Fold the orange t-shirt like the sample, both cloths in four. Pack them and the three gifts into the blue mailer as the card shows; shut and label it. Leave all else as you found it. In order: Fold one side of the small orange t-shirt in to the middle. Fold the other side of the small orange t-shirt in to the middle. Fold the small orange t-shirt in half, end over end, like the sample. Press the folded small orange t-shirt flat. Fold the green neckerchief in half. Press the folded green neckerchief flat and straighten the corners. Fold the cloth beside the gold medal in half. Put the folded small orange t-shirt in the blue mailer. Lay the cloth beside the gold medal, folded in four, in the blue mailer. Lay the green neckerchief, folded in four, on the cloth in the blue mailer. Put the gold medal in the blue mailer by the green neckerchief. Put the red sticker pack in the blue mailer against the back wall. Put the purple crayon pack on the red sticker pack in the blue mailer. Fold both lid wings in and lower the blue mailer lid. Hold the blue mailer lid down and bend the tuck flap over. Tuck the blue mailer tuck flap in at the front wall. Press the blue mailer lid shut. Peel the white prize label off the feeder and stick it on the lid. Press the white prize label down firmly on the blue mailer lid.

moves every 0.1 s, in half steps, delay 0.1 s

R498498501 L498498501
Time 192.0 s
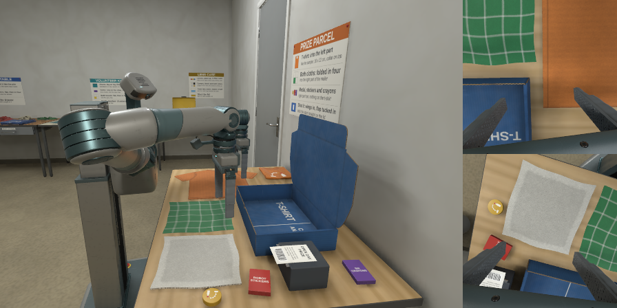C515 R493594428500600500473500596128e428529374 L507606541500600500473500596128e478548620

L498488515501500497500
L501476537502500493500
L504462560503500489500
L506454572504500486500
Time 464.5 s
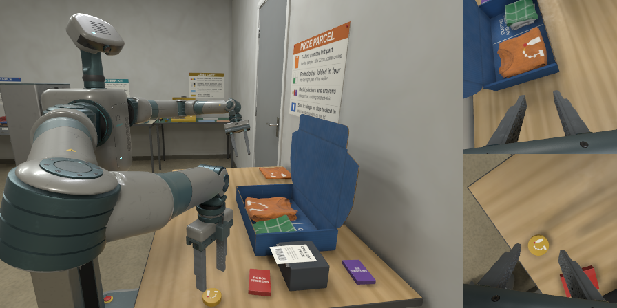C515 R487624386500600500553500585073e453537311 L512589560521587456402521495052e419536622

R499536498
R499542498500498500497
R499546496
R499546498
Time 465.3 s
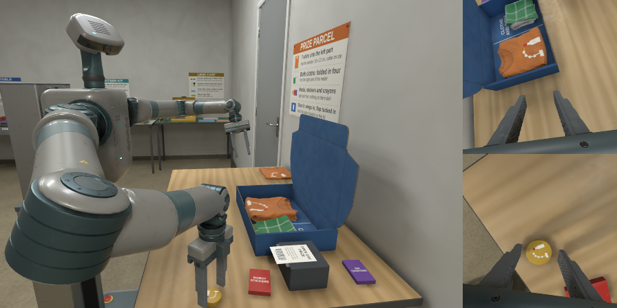C515 R487638386500600500552500585070e455542312 L512589560521587456402521495052e419536622

hold
hold
R498498501499502498496
hold
R499498498500500500500
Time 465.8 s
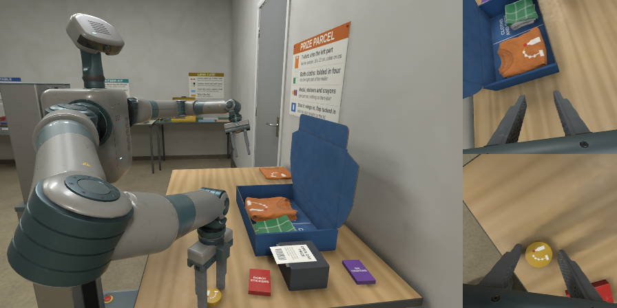C515 R487638386500600500553500585065e455542312 L512589560521587456402521495052e419536622

R499498498500500500496
hold
R498498501500500500496
hold
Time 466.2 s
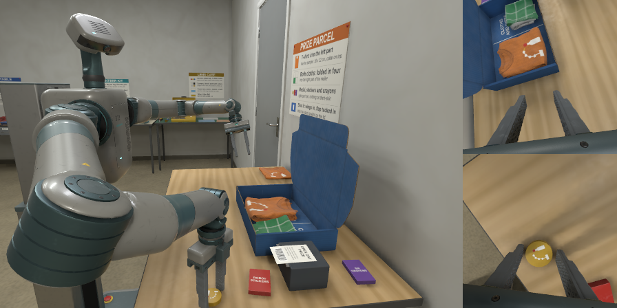C515 R488638386500600500553500585058e455542312 L512589560521587456402521495052e419536622

R498500501500500500496
hold
R497500499500500500496
hold
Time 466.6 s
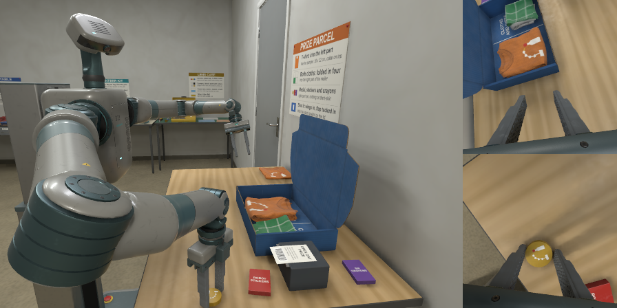C515 R488639386500600500553500585050e455542313 L512589560521587456402521495052e419536622

R498498501500500500496
R498498501
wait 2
R497498499500500500496
hold
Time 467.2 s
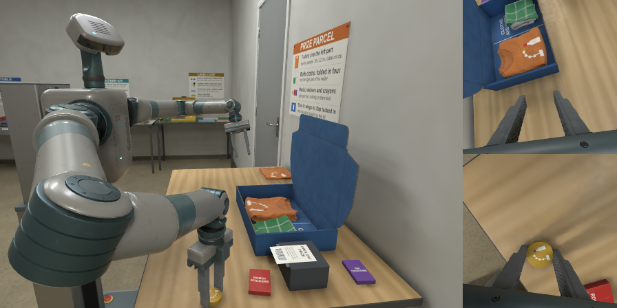C515 R487638386500600500553500585048e455542313 L512589560521587456402521495052e419536622

hold
R501472504
R505446511
R510426518
R512426524
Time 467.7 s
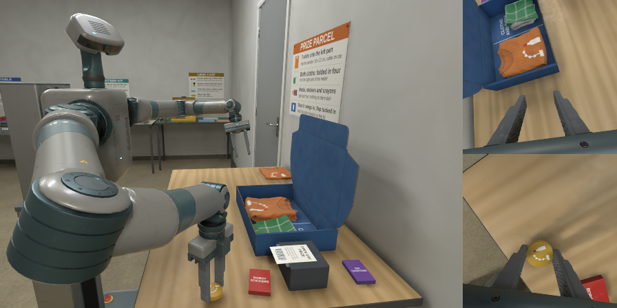C515 R488632387500600500553500585048e455540312 L512589560521587456402521495052e419536622

R516432533500498500500e534474521
R522438543500496500500
R531440559500494500500
R537442572
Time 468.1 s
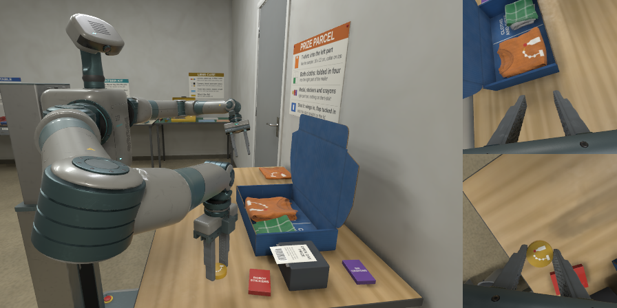C515 R492621394500600500551500586048e462536316 L512589560521587456402521495052e419536622

R546444586500496500500
R553450595500496500500
R557456604502494499500e591478589
R560464605502494499500
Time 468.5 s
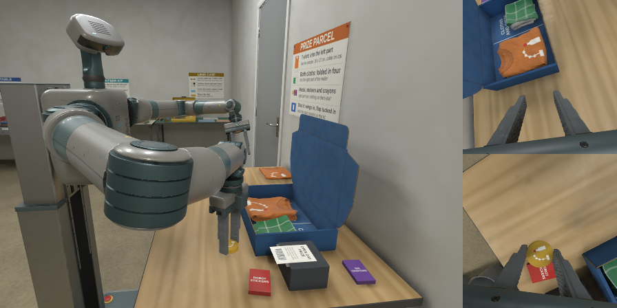C515 R502612412500600500548500587048e476533329 L512589560521587456402521495052e419536622

R563474602501494497500
R566484599499494498500
R570494597499492498500
R574498596502492499500
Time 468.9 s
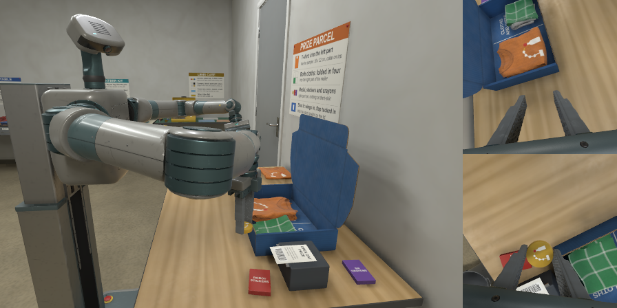C515 R514609429500600499545501589048e490531346 L512589560521587456402521495052e419536622

R578502595502490499500
R579504593501490497500
R575506586501490497500
R570508577501492497500
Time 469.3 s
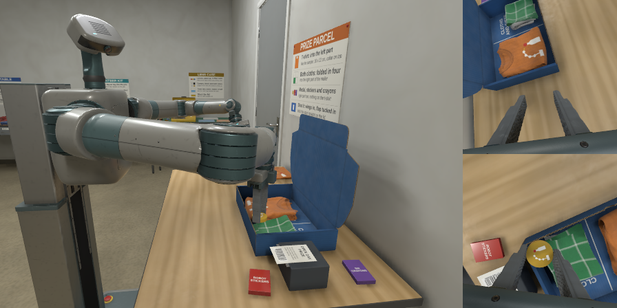C515 R527610445499600500540500592048e498533363 L512589560521587456402521495052e419536622

R560510563501494497500e526508578
R548516552501494497500e522508571 Le506500498
R538534541
R529556531
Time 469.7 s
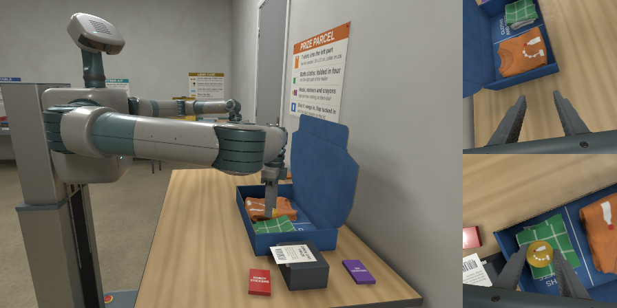C515 R535613453500600500537500593048e502534375 L512589560521587456402521495052e419536622

R524572524
R516580518
R509568510
R503548503
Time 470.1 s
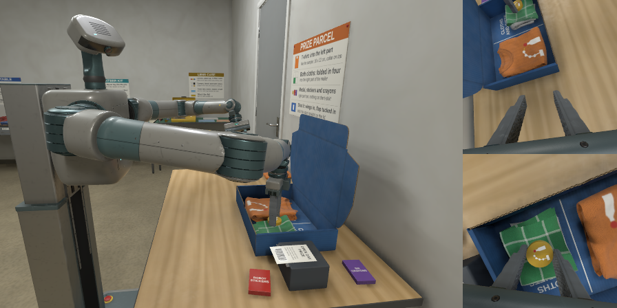C515 R538626457500600500537500593048e503542381 L512589560521587456402521495052e419536622

R500532500
R497526499
R497526499
R499524498
